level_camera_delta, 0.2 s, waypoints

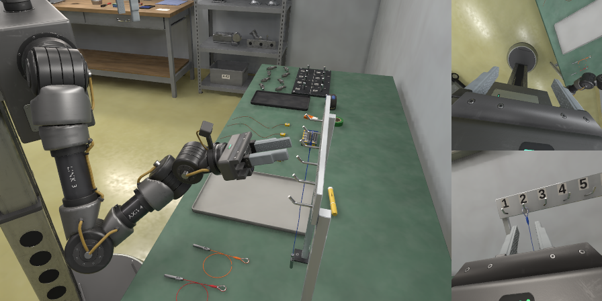R 112 362 549, 90 -35 -27, -28 0 -96, 34. L -280 205 1018, 0 100 0, 54 0 -84, 110. Camera 735, 0 55 83, 100 0 0

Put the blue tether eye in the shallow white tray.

R530490490500500499487 L500500500
